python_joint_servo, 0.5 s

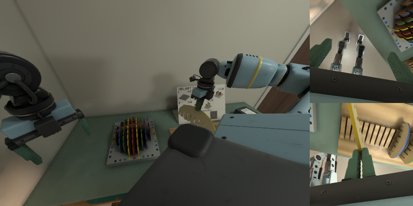R joints 76 118 -57 123 104 -88 21, 229 -544 294, 0 -1 -100, -21 -98 1, 5. L joints 115 6 -78 86 -81 104 -98, 431 -31 358, 0 0 -100, 0 -100 0, 110. Torso joints 484. Base. Head -49 34. Camera 114 -67 625, 54 -62 -56, -75 -66 0
right.servo_j([1.322, 2.062, -0.997, 2.141, 1.819, -1.539, 0.358])
right.gripper.move(0.005)
left.servo_j([2.009, 0.109, -1.358, 1.502, -1.415, 1.811, -1.712])
left.gripper.move(0.110)
torso.move(0.484)
base.move(0.000, 0.000, 0.000)
head.move(-0.851, 0.600)

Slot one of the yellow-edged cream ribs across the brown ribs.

right.servo_j([1.266, 1.710, -0.793, 2.139, 1.743, -1.704, 0.313])
right.gripper.move(0.000)
left.servo_j([2.012, 0.110, -1.356, 1.502, -1.414, 1.812, -1.711])
